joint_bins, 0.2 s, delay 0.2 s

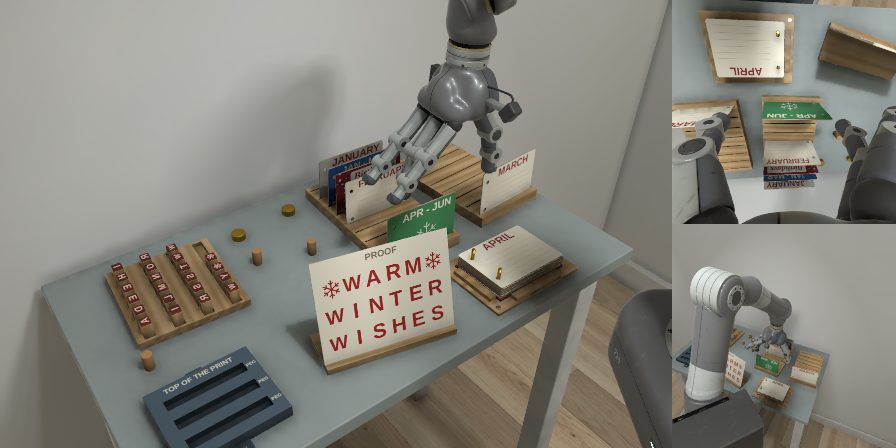R joints 57 14 -2 115 -10 60 -113, 322 -380 157, 6 5 -100, 82 57 8, 146, tips 0 -86 176, 30 125 157, 0 83 178, -30 125 157. Torso joints 699. Base. Camera 445 464 692, 5 -80 -60, -100 -4 -2

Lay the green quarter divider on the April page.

127 131 129 128 129 124 131 244 128 128 128 128 128 128 128 128 128 128 128 128 128 128 128 128
